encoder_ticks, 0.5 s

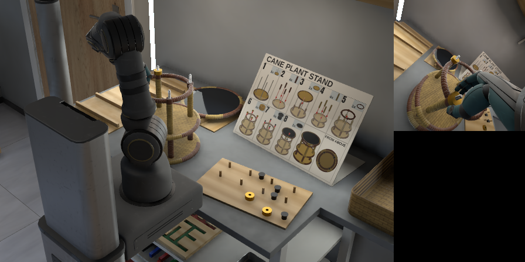R joints 53 -6 118 114 -36 64 100, 293 293 245, 0 -1 -100, 95 -31 0, 33, tips 12 16 105, 18 62 106, 4 62 105. Torso joints 584. Base. Camera -671 -830 1005, 63 56 -53, 67 -74 1
2655,1979,3396,3347,1641,2771,3186,33,12,16,105,18,62,106,4,62,105,584,0,0,2048

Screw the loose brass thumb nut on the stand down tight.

2617,2058,3385,3398,1550,2728,3156,34,13,16,105,18,63,106,4,63,105,584,0,0,2048
